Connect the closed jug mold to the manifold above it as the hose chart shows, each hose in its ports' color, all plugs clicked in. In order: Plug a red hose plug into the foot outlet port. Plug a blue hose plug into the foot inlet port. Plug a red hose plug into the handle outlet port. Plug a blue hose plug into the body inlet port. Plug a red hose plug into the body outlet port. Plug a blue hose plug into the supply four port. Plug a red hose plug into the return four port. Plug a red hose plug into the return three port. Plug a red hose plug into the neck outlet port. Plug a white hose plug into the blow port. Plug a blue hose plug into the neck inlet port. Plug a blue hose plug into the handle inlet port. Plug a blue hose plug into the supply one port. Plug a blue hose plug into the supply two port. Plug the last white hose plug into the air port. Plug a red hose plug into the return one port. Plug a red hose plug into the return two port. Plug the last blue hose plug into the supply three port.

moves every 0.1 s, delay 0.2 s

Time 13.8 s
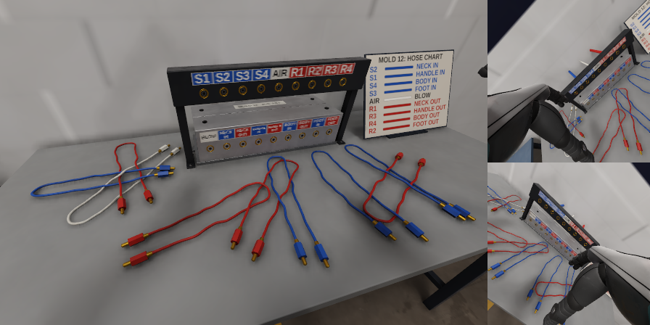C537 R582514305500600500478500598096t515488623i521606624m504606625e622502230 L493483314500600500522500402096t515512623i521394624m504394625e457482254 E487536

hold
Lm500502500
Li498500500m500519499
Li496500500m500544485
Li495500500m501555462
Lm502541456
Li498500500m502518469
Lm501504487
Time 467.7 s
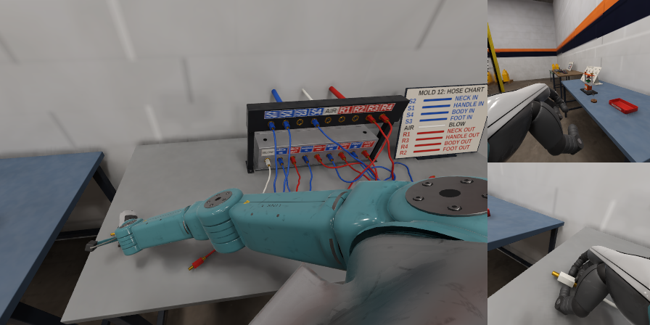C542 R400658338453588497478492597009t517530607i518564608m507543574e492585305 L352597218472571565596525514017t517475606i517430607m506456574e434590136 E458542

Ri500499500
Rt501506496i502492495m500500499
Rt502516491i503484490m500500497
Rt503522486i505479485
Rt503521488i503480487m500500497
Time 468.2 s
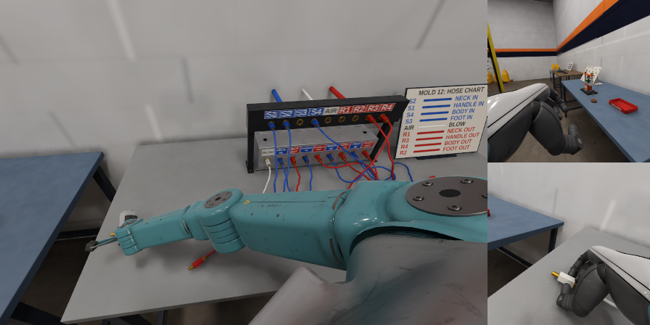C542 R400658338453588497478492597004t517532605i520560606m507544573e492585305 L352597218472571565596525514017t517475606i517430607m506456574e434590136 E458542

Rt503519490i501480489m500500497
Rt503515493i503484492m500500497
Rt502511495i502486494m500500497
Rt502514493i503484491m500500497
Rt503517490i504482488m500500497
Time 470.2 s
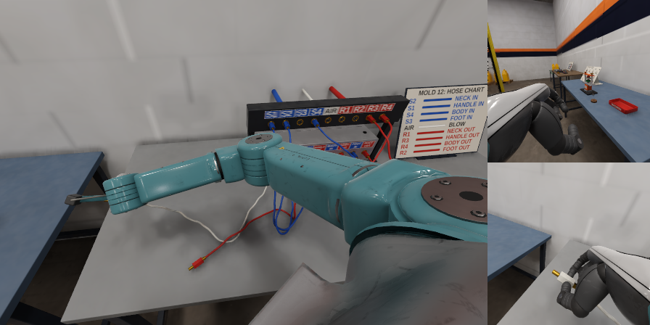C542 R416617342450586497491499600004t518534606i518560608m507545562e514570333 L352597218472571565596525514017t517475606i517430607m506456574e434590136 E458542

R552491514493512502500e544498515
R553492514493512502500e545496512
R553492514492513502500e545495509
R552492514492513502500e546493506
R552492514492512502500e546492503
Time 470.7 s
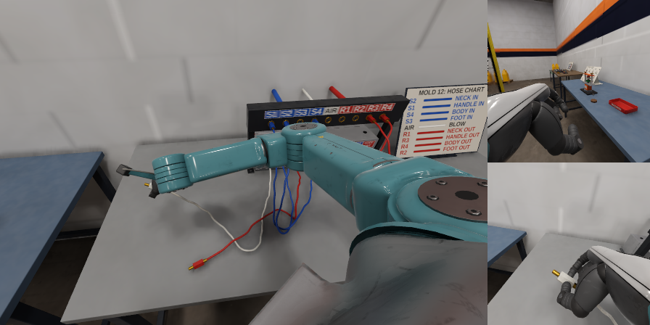C542 R444612348445583497513512598004t518534606i518560608m507545562e538568340 L352597218472571565596525514017t517475606i517430607m506456574e434590136 E458542

R552492515492512501500e547489501
R552492515492512501500e547486499
R552492514493513502500e547483496
R552492513493513502500
R552491514492512502500
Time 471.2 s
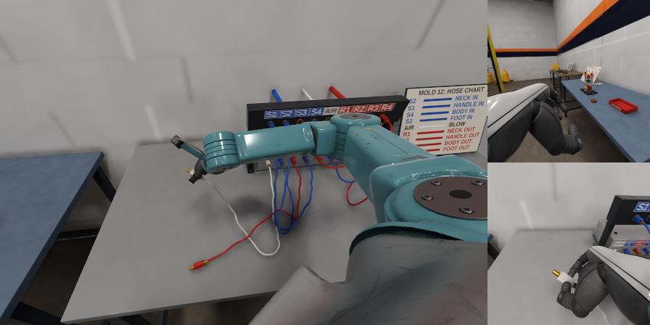C542 R472608356441581499534526590003t518534606i518560608m507545562e563562340 L352597218472571565596525514017t517475606i517430607m506456574e434590136 E458542

R552491514492512502500t502521488
R552491513493512502500t501517490i504480486m500500499
R551491513493512502500t501513493i504484489m500501498
R551491513492512502500t500509496i502487492
R552491514492512502500t500508496i503488492
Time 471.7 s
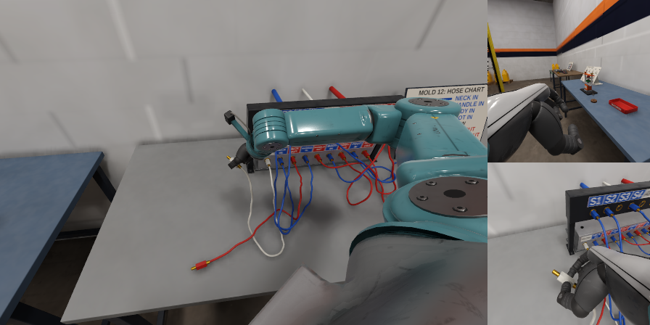C542 R502602363437578503553540574004t518534606i518560608m507546561e588549331 L352597218472571565596525514017t517475606i517430607m506456574e434590136 E458542

R552491514493512502500m500499501
R552491514493512501500
R552491513493512501500
R552491514493512502500e519480473
R552491514492512502500e516485475
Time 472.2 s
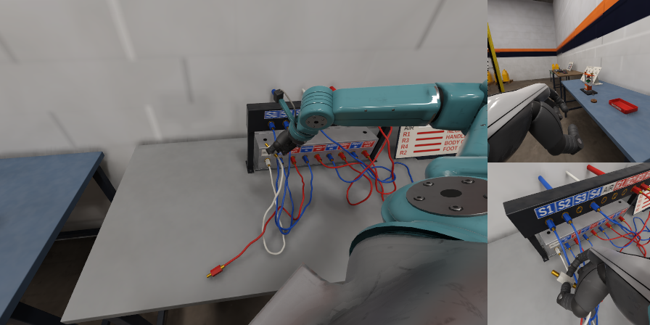C542 R527598370436576506565550557004t518533606i521560608m507545562e603535316 L352597218472571565596525514017t517475606i517430607m506456574e434590136 E458542

R551491513492512502500e513489478
R551491513493512502500
R551491513493512502500
R552491514493512501500
R551492514493512501500
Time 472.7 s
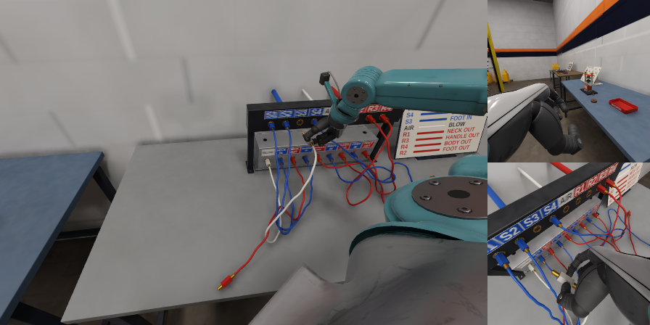C542 R554593377434574511573560533004t518533606i521559608m507545562e610528305 L352597218472571565596525514017t517475606i517430607m506456574e434590136 E458542

R547494516494511501500
R540499518494509501500
R531505521495507501500
R522510523497506501500t501510495i500488492m500500501
R512515525498504500500t502511495i500487492
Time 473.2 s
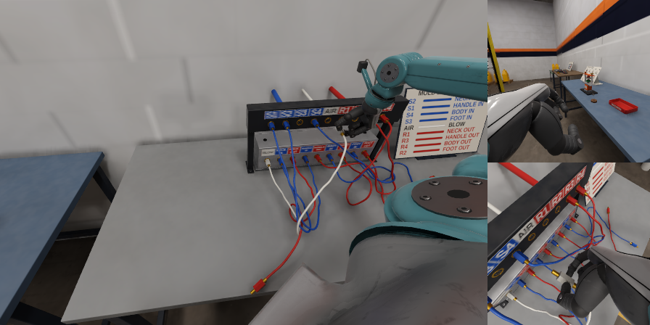C542 R579592387434573515575565512004t518533606i521559608m507545562e609528305 L352597218472571565596525514017t517475606i517430607m506456574e434590136 E458542

R504518524t502514493i501485490
R499517520t502516491i501483488
R499513515t502518490i502482487
R499508509t501515492i503484489
R500504505t501511495i503487492m500500499
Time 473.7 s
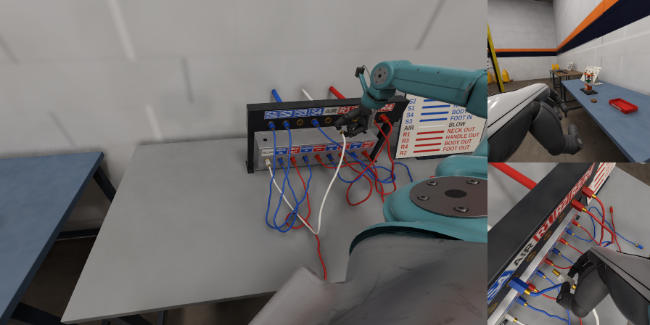C542 R581600397434574515575565509004t519533606i518559607m507545563e604535315 L352597218472571565596525514017t517475606i517430607m506456574e434590136 E458542

R500502502500501500500t500509496i501489493
R500500501t501509496
Ri497489492
hold
hold
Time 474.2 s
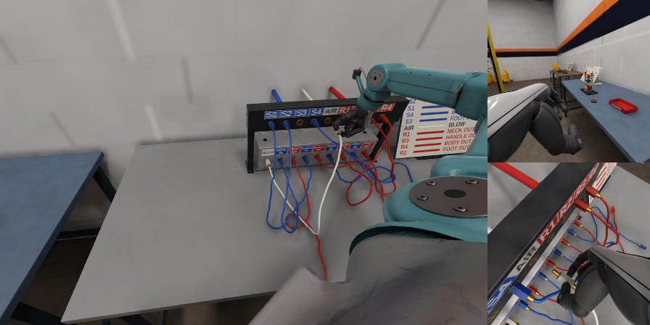C542 R580601398434574516575565508004t519533606i519559608m507545562e603536317 L352597218472571565596525514017t517475606i517430607m506456574e434590136 E458542

hold
R500500503500499500500
R499500508499498500500
R498500514498497500500
R497500518497497500500
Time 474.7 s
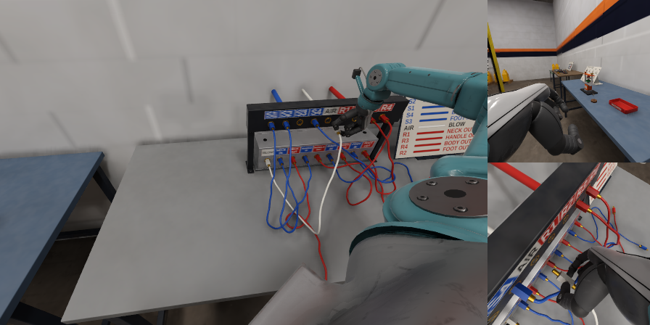C542 R580601401434574514575566509004t519533606i520559607m507545562e602537318 L352597218472571565596525514017t517475606i517430607m506456574e434590136 E458542

R497500518498497499500
R498500513498498499500
R499500507499499500500
R499499503
hold
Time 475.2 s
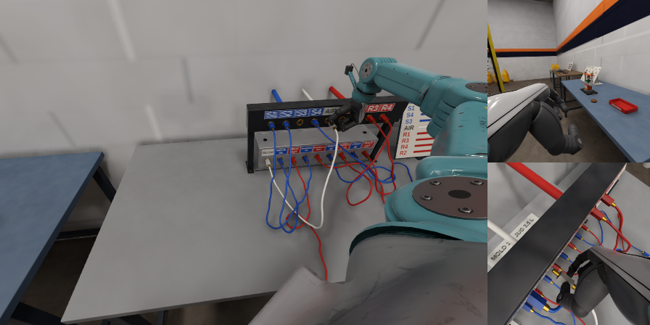C542 R579601407434574509575566510004t519533606i520559607m507545562e594543327 L352597218472571565596525514017t517475606i517430607m506456574e434590136 E458542

R500500501
hold
hold
hold
hold
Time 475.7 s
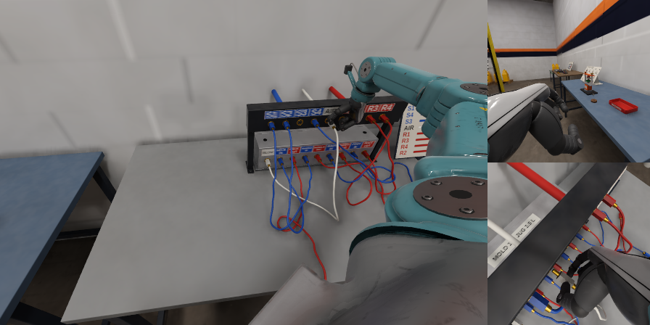C542 R579601407434574509575566510004t519533606i520559607m507545562e594543327 L352597218472571565596525514017t517475606i517430607m506456574e434590136 E458542

hold
R500499501
R500499503
R500500504
R499500503
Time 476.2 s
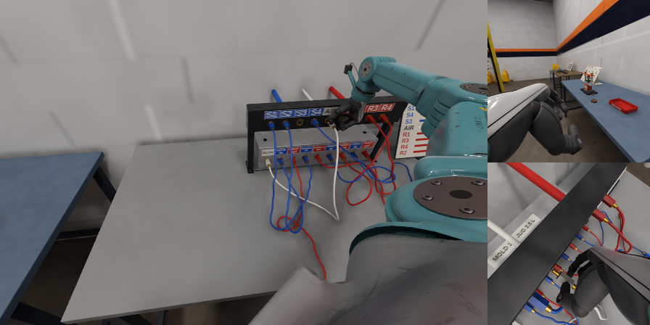C542 R579600408434574509575566510004t519533606i520559607m507545562e593544328 L352597218472571565596525514017t517475606i517430607m506456574e434590136 E458542

R499499503
R499500503t502512494i501487491m500500501
R499501504t502514493i501485490
R499501504t503517491i502483488
R499500504t504519489i503481486
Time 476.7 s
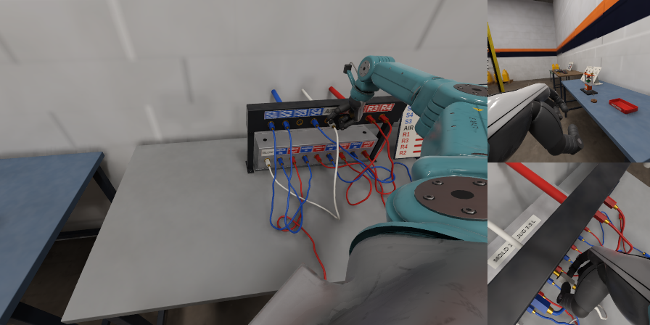C542 R579600409434574509575566510004t518533606i520559607m507545562e592544329 L352597218472571565596525514017t517475606i517430607m506456574e434590136 E458542

Rt504521487i503479484
Rt505523486i505478483
hold
hold
hold
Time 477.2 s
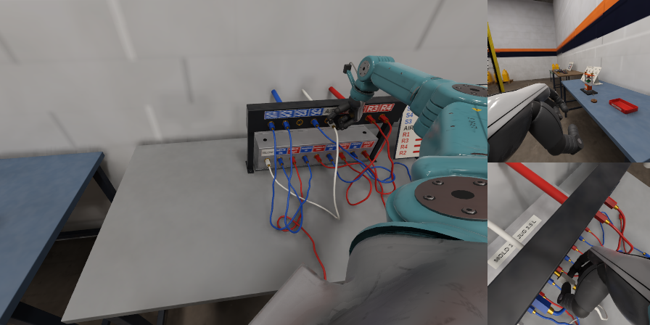C542 R579600409434574509575566510004t517533606i518559608m507545563e591544329 L352597218472571565596525514017t517475606i517430607m506456574e434590137 E458542

R500501500
R500500496
R500500496
R500499497t503521487i505480485
R501498499t502518490i504483488m500500499
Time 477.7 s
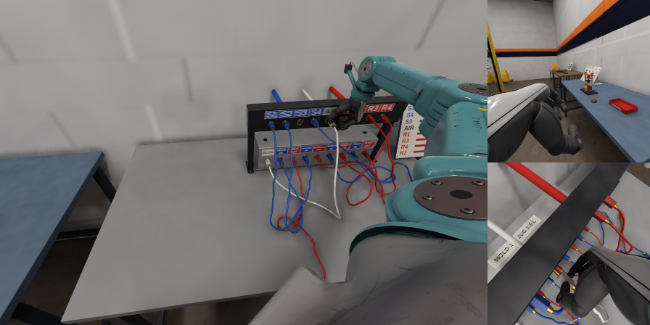C542 R579600408434574509575566510004t520533606i518559607m507545563e593543327 L352597218472571565596525514017t517475606i517430607m506456574e434590136 E458542

Rt501513493i503486491m500501498
R500500502t501509496i502490494
R499500503
R499499504m500499501
hold
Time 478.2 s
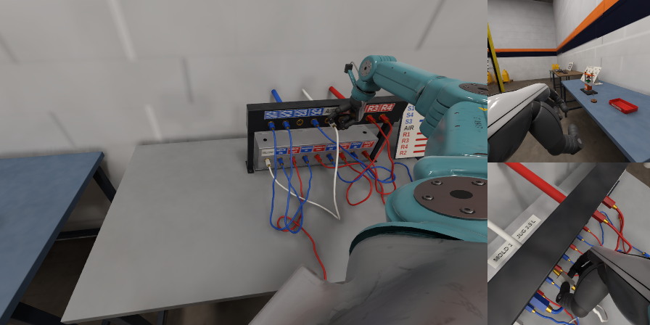C542 R579600408434574509575566510005t520533607i518559607m507546561e593544328 L352597218472571565596525514017t517475606i517430607m506456574e434590136 E458542

R499500503t501511495i503489493
R499501503t501514493i503486491m500500501
R499500504t502516491i503484489
Rt503518490i502482487
Rt504521488i504480485
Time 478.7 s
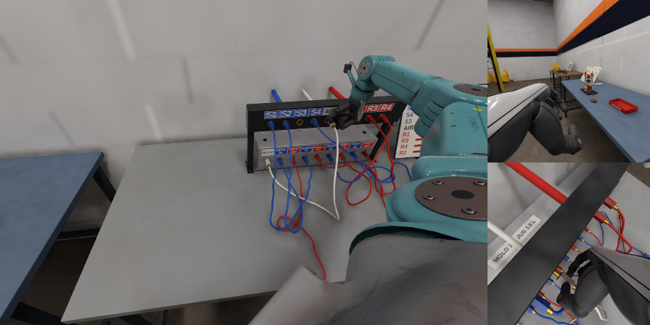C542 R579600409434574509575566510004t518533607i519559608m507545562e591544329 L352597218472571565596525514017t517475606i517430607m506456574e434590136 E458542

R499500503t504523486i505478484
hold
hold
Ri505478483
hold
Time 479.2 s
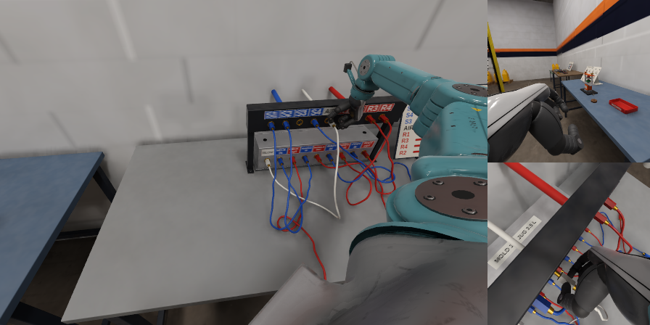C542 R579600409434574509575566510004t517533607i518559608m507545563e591544329 L352597218472571565596525514017t517475606i517430607m506456574e434590137 E458542

R499501502
R499501498
R500501496
R500503496t504522486i505479484
R500504497t503519489i504482487m500500499
R500502499t502515492i503485490m500501498
R500500501t501510495i502489493
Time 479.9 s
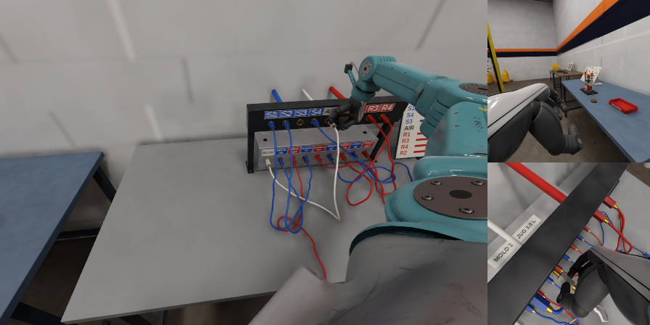C542 R579601408434574509575566510004t519533607i518559608m507545563e593544327 L352597218472571565596525514017t517475606i517430607m506456574e434590136 E458542

R499500503i502490493
R499500504m500499501
R499499503
R500499502
R500501502
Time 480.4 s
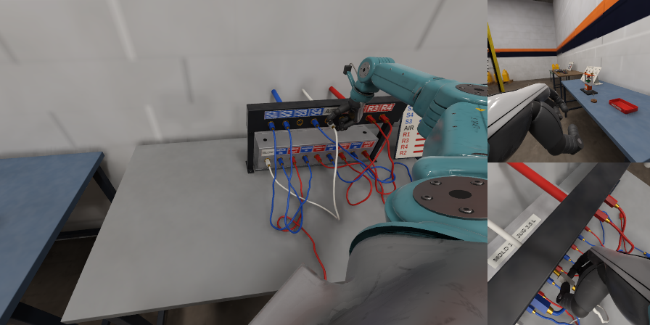C542 R579601409434574509575566510004t519533607i518559607m507545561e592544328 L352597218472571565596525514017t517475606i517430607m506456574e434590136 E458542

hold
R500501502i502489493m500500501
R500500502t502513493i503486492
R500500502t502516491i503484490
Rt502519489i504482488
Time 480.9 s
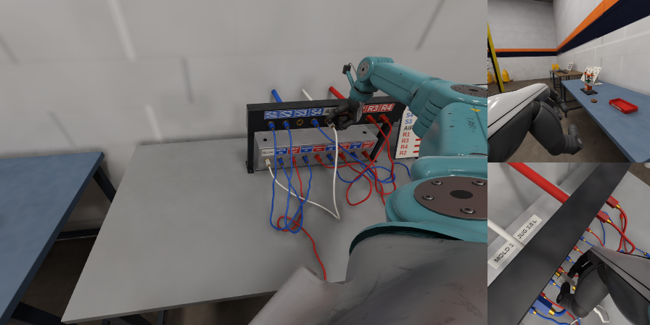C542 R579601410434574509575566510004t518533607i518559607m507545562e591545329 L352597218472571565596525514017t517475606i517430607m506456574e434590136 E458542

Rt503521487i505480485
Rt503523485i504478483
Ri505479484
hold
hold
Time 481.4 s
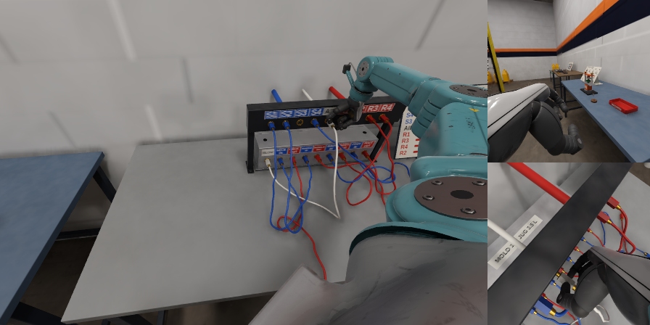C542 R579601410434574509575566510004t519533607i518559607m507545563e591545329 L352597218472571565596525514017t517475606i517430607m506456574e434590136 E458542

hold
R500499503501501500500
R500498505501502500500
R499497507502503500500
R499498508502503500500
R499498506
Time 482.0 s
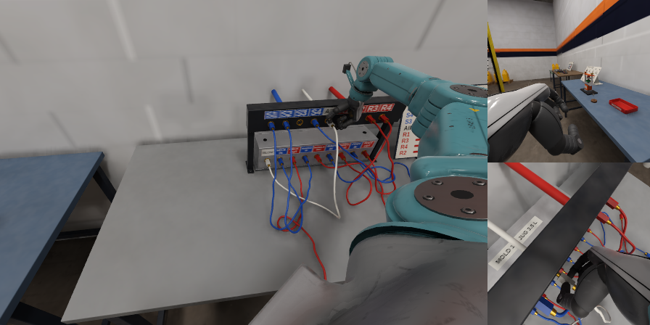C542 R579600411434574511575565509004t518533607i518559608m507545563e591545330 L352597218472571565596525514017t517475606i517430607m506456574e434590136 E458542

hold
hold
R499498506502500504500
R499498508502499505500
R498498509502499499500
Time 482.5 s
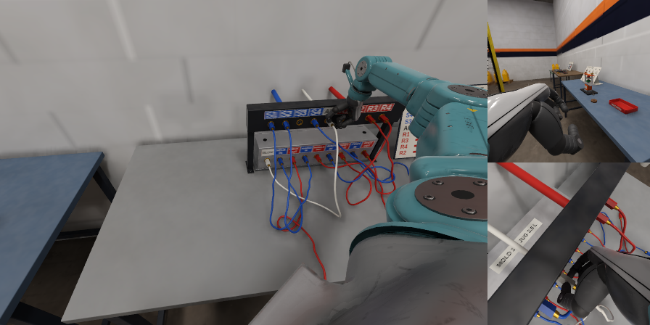C542 R579600412434574513575565508004t518533607i518559608m507545563e590545330 L352597218472571565596525514017t517475606i517430607m506456574e434590137 E458542

R497497510502500494500
R497497510501500500500
R496498510501500508500
R496498510501500502500
R496497510503501493500t506522484
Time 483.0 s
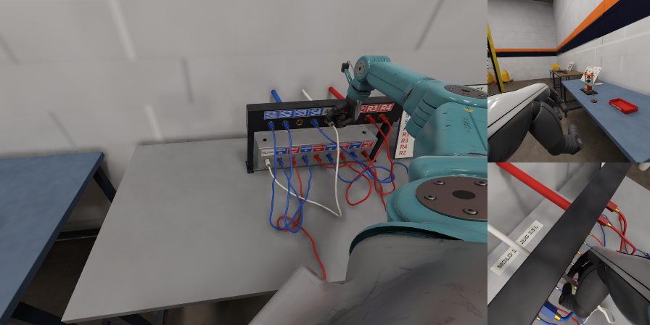C542 R579600413432572513573567509004t515534607i518560608m507545563e588546332 L352597218472571565596525514017t517475606i517430607m506456574e434590137 E458542

R496498508506503496500
R497498507509506503500
R497498505511508505500
R497498504511509504500
R498498502507506502500
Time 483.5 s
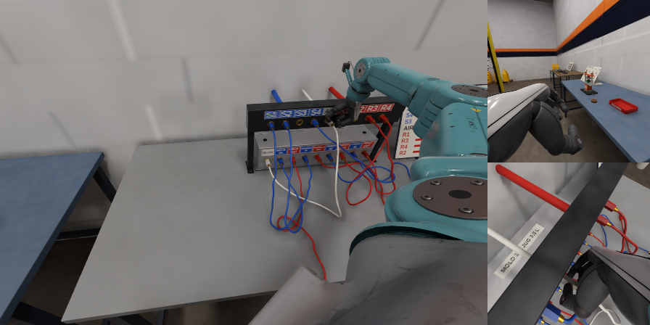C542 R579600414436573523576564510003t514534606i518560609m507545563e595543326 L352597218472571565596525514017t517475606i517430607m506456574e434590137 E458542

R498497502504502501500
hold
hold
R499498501499503500500
R500499498497505500500
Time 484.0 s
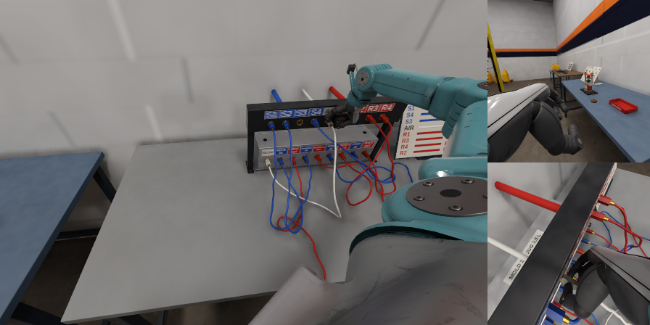C542 R578601414436569533576565510003t514534606i518561609m507545563e598541323 L352597218472571565596525514017t517475606i517430607m506456574e434590136 E458542

R501500496497504500500
R501501494
R501501494
hold
hold
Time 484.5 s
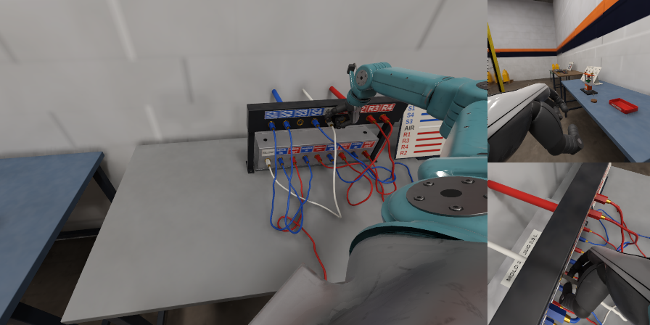C542 R578601413438570534576565505003t516534606i518560609m507545563e598541323 L352597218472571565596525514017t517475606i517430607m506456574e434590136 E458542

R500500497500500500500t503517490i504482488
R499499498t501506497i502493497
Rt500499500i500501500
Rt500498500
Rt499498500i499502500
R499500497t499497500i499502499
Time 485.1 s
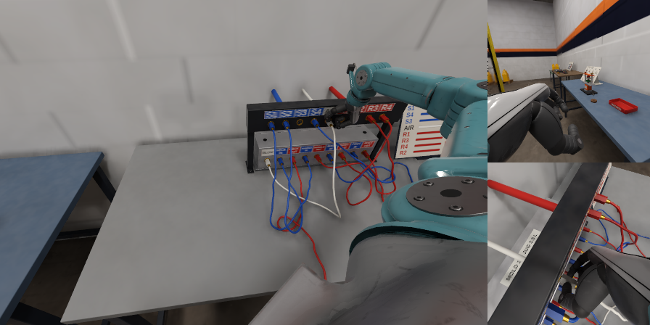C542 R578600413437570534576565505005t517533606i518561609m507545563e598541323 L352597218472571565596525514017t517475606i517430607m506456574e434590136 E458542

R500499491t500495500i499506499m500499502
R502496484t500493502i499508499m500499506
R504490475t501495500i499507499m500498507e518485478
R505485467i500502500m500499507
R505480462t501499499m500500506
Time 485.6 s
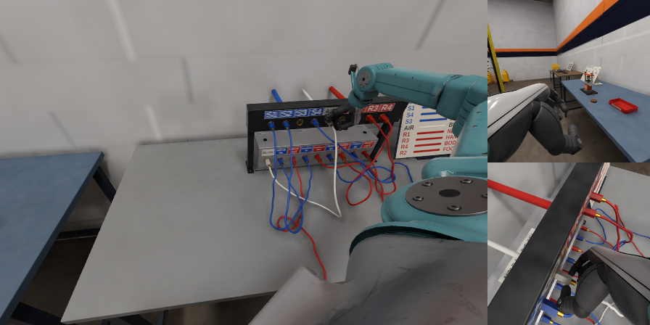C542 R578599408438570534576565505015t516526607i517569608m507544567e602536318 L352597218472571565596525514017t517475606i517430607m506456574e434590136 E458542

R505477461
R503481470i500499500
R502487481
R501494491
hold
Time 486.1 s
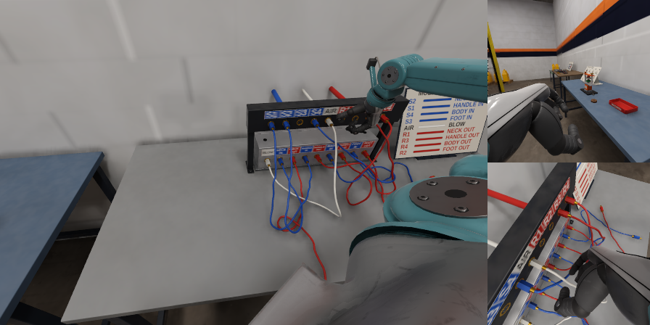C542 R580589391438570535576565505017t517525606i517569608m507543574e610526303 L352597218472571565596525514017t517475606i517430607m506456574e434590136 E458542

hold
hold
B497500496
B487498483
B472495467
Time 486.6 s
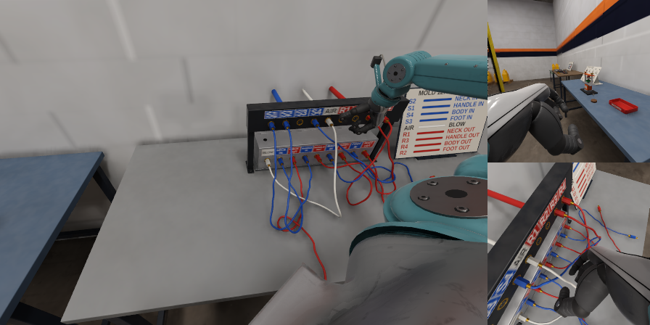C542 R581588389438570534576565505017t517525606i517569608m507543574e611526302 L352597218472571565596525514017t517475606i517430607m506456574e435590136 E458542

B459493452
B450492441
B446492436
B447493437
B452493443
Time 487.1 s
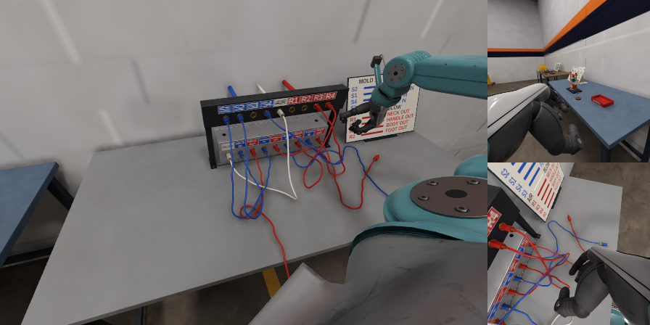C542 R581589389438570534576565505017t517525606i517569608m507543574e610526302 L352597218472571565596525514017t517475606i517430607m506456574e434590136 E458542

B461494454
B474496469
B489498485
hold
hold
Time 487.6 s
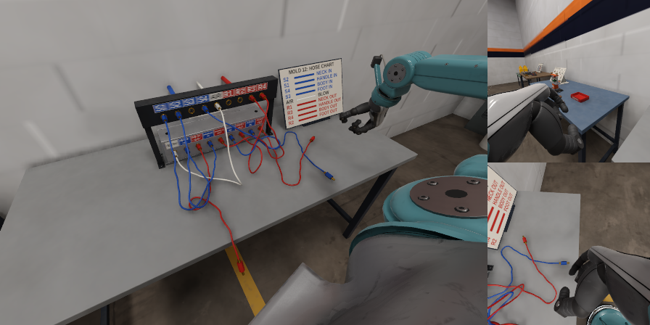C542 R580588390437570534576565505017t517525606i517569608m507544574e610526303 L352597218471571565596526514017t517475606i517430607m506456574e434590137 E458542

hold
hold
hold
hold
R498502500500498500500t500502500i500498500
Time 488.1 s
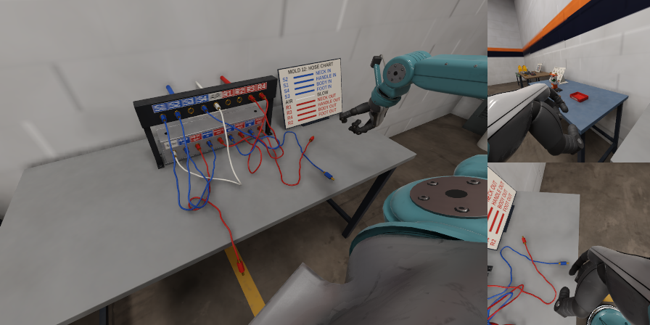C542 R581588389437570534576565505017t517525606i517569608m507544574e611526302 L352597218472571565596525514017t517475606i517430607m506456574e434590136 E458542

R495503499500495499500t500503499i500497499
R490506498500491498500t500501500i500499500
R486510497500488498500
R483513496500485497500
R481514495501482497500
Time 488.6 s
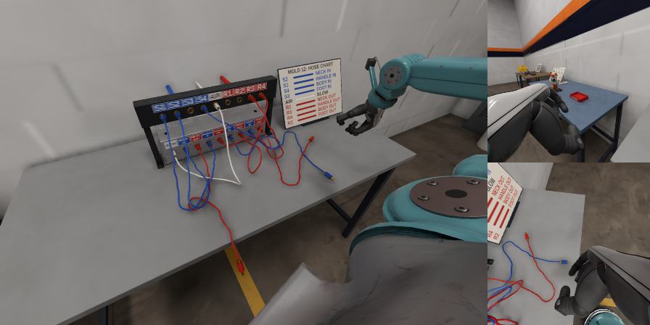C542 R577591388435572526576563514014t517526606i517567608m507544574e610527303 L352597218472571565596525514017t517475606i517430607m506456574e434590136 E458542

R480514495501481497500
R480514494501481497500
R480515494501481498500
R482515493501481498500
R482514492501481497500
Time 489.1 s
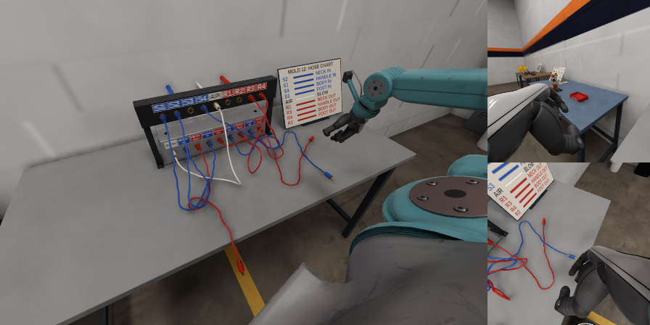C542 R566599385434575505570559541014t517526606i517568608m507544574e609529307 L352597218472571565596525514017t517475606i517430607m506456574e434590136 E458542

R482514492501481497500
R482514492501481498500
R482513492501481498500
R482513491502482498500
R482513490502482499500
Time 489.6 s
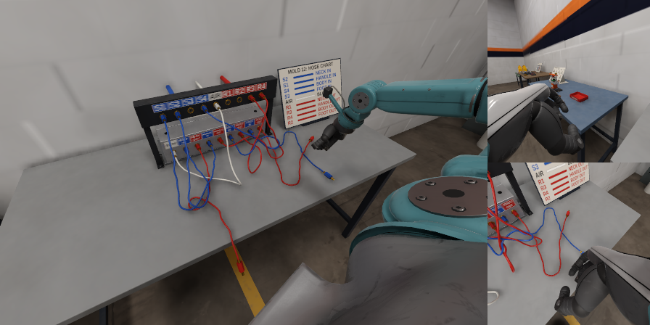C542 R556607379441578482552555566014t517526606i517568608m507544574e607532311 L352597218472571565596525514017t517475606i517430607m506456574e434590136 E458542

R483513490502481499500
R484513490502481499500
R484513489502481498500
R484513489502481499500
R484513488502481499500
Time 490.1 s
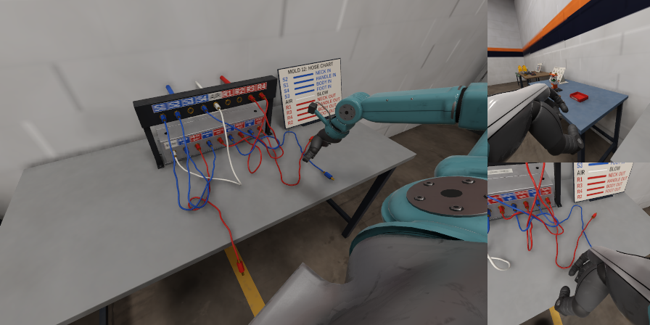C542 R548614374451580467530551581014t517526606i517568608m507544574e605535314 L352597218472571565596525514017t517475606i517430607m506456574e434590136 E458542

R485512488502482499500
R485511488503482500500
R485512488503481500500
R485512487503481500500
R485512487503481500500
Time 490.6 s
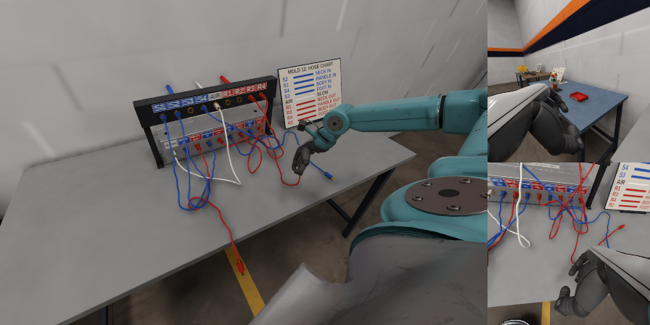C542 R540620367465583456500547588014t517526606i517568608m507544574e602538318 L352597218472571565596525514017t517475606i517430607m506456574e434590136 E458542

R486511487503482500500
R486511487504482501500
R487511487504481501500
R487510486504481501500
R487510486504482501500
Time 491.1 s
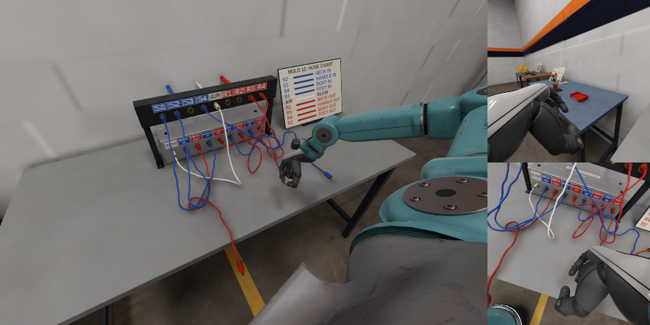C542 R533627360481586452469541586014t517526606i517568608m507544574e600541321 L352597218472571565596525514017t517475606i517430607m506456574e434590136 E458542

R487510486504482501500
R487510486504481501500
R487510486504481502500
R487509486504482502500
R488509485504482502500
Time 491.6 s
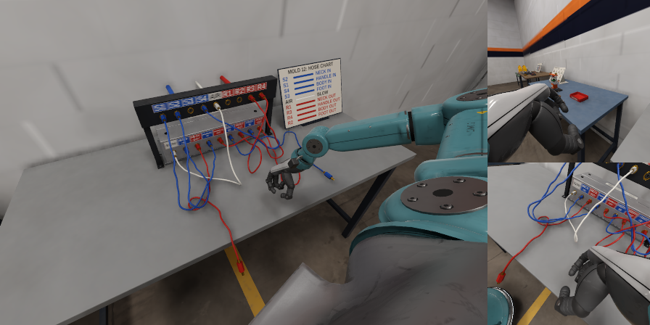C542 R527632352496589455440534573014t517526606i517568608m507544574e597544324 L352597218472571565596525514017t517475606i517430607m506456574e434590136 E458542

R488509485505482503500
R488509485505482503500
R488508485505482503500
R488508486505482503500
R488508485505482504500
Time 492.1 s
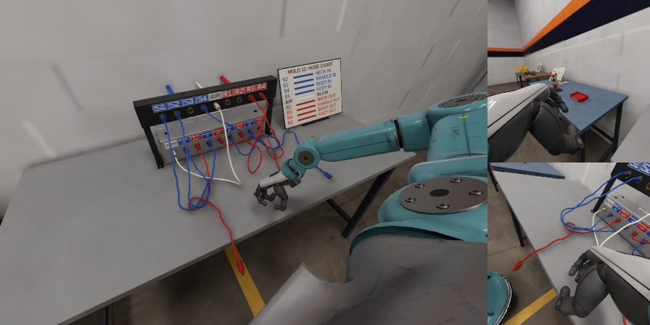C542 R520637345505593463418525551014t517526606i517568608m507544574e594548326 L352597218472571565596525514017t517475606i517430607m506456574e434590136 E458542

R488507484505482504500
R488507485505483504500
R488507485506483504500
R488506485506483505500
R488506484506482505500e493504505
